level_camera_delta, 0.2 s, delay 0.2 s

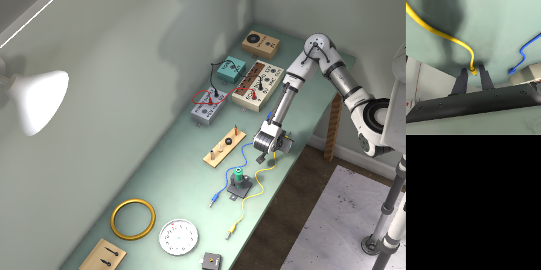R 148 1653 1156, 37 75 55, -83 0 55, 27. Base. Camera 1669, -8 81 59, 100 10 0

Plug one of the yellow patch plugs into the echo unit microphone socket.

R500501500499500500474 B500500500
